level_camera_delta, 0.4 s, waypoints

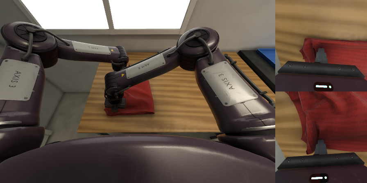R -140 566 221, -17 99 -1, 99 17 0, 0. L -140 566 405, -17 99 0, 99 17 0, 0. Base. Head 0 57. Camera 592, 0 84 54, 100 0 0

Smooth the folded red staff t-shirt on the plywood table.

R467502500500500510500 L467501500501500511501 B500500500
